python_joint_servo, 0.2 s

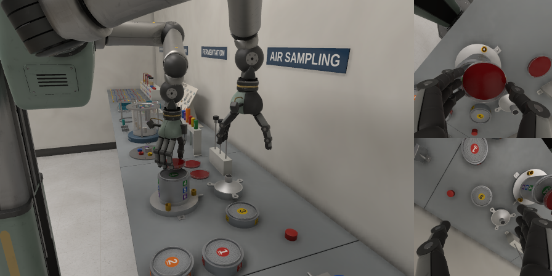R joints 111 29 -118 104 -69 13 28, 526 -157 267, 1 0 -100, -70 72 0, 124, tips 0 -72 145, 23 69 147, 0 70 146, -23 69 147. L joints 92 12 -112 120 -69 -8 59, 351 23 157, -2 0 -100, 73 69 -1, 82, tips 0 52 145, 23 -42 147, 0 -47 147, -23 -42 147. Torso joints 853. Base. Camera 152 -817 527, 34 88 -32, 93 -36 2
right.servo_j([1.941, 0.513, -2.062, 1.811, -1.200, 0.232, 0.495])
right.gripper.move(0.124)
right.move_thumb(0.000, -0.072, 0.145)
right.move_index(0.023, 0.069, 0.147)
right.move_middle(0.000, 0.070, 0.146)
right.move_ring(-0.023, 0.069, 0.147)
left.servo_j([1.607, 0.215, -1.958, 2.087, -1.210, -0.143, 1.023])
left.gripper.move(0.082)
left.move_thumb(0.000, 0.052, 0.145)
left.move_index(0.023, -0.042, 0.147)
left.move_middle(0.000, -0.047, 0.147)
left.move_ring(-0.023, -0.042, 0.147)
torso.move(0.853)
base.move(0.000, 0.000, 0.000)

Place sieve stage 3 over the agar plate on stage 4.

right.servo_j([1.849, 0.501, -2.095, 1.767, -1.145, 0.149, 0.468])
right.gripper.move(0.123)
right.move_middle(0.000, 0.070, 0.147)
left.servo_j([1.594, 0.153, -1.946, 2.045, -1.214, -0.138, 1.046])
left.gripper.move(0.067)
left.move_thumb(0.000, 0.042, 0.145)
left.move_index(0.023, -0.037, 0.146)
left.move_middle(0.000, -0.039, 0.147)
left.move_ring(-0.023, -0.037, 0.146)
